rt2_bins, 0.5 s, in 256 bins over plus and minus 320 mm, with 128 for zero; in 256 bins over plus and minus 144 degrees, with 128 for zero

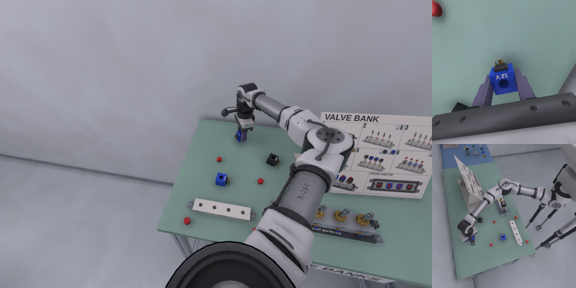R 860 11 46, 0 0 -100, 91 41 0, 38. Base. Camera 250 16 614, 68 13 -72, 19 -98 0

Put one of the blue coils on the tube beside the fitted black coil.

0 85 98 149 128 128 149 189 128 128 128
